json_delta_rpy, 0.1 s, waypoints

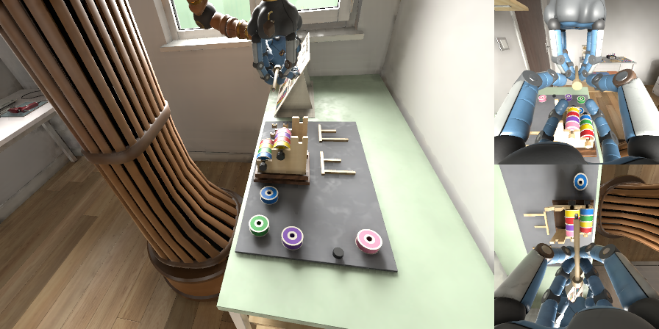R 437 -35 342, 0 0 -100, -67 75 0, 15, tips 0 -17 179, 17 1 179, 2 17 179, -16 -1 179. L 442 66 338, -5 -100 0, -71 4 70, 56, tips 0 37 179, 38 0 179, 0 -38 179, -38 0 179. Base. Camera 470 -690 602, -17 73 -66, 99 13 -11

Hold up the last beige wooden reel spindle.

{"right": {"position": {"x": 1.1, "y": -0.9, "z": -0.5}, "rotation": {"roll": 0.1, "pitch": 0.3, "yaw": -0.6}, "grip": 0.00, "thumb": {"thumb_x": 0.0, "thumb_y": 2.9, "thumb_z": -1.4}, "index": {"index_x": -5.1, "index_y": -3.7, "index_z": -2.6}, "middle": {"middle_x": -2.2, "middle_y": -3.3, "middle_z": -2.1}, "ring": {"ring_x": 3.0, "ring_y": 2.0, "ring_z": -1.3}}, "left": {"position": {"x": 0.7, "y": -0.4, "z": -0.6}, "rotation": {"roll": 0.3, "pitch": -0.3, "yaw": -0.3}, "grip": 0.29, "thumb": {"thumb_x": 0.0, "thumb_y": 0.6, "thumb_z": 0.6}, "index": {"index_x": 0.3, "index_y": 0.0, "index_z": 0.1}, "middle": {"middle_x": 0.0, "middle_y": 0.1, "middle_z": 0.5}, "ring": {"ring_x": -0.3, "ring_y": 0.0, "ring_z": 0.1}}, "base": {"forward": 0.0, "left": -0.7, "turn_left": 0.0}}
